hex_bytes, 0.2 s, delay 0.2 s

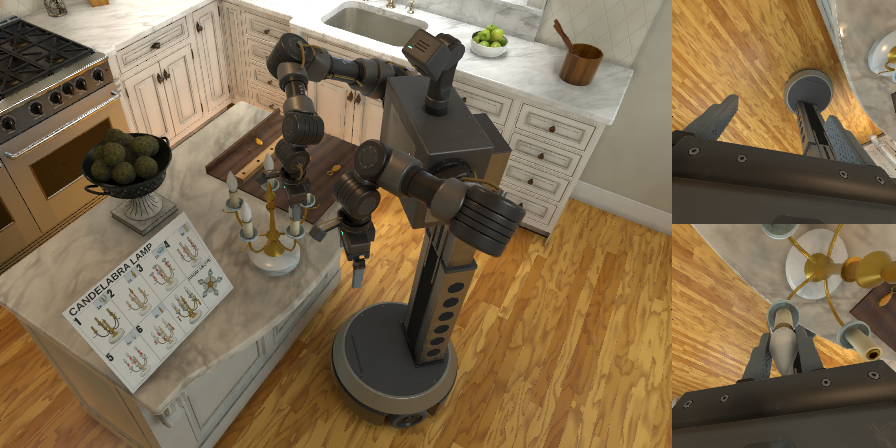R -79 1039 1027, 1 100 0, -30 0 95, 30. L 66 900 736, 0 100 0, -21 0 98, 110. Base. Camera 1341, 3 73 69, 100 -4 0

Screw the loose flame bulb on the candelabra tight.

80080280380F80AD40C65800800800800800800000800800800
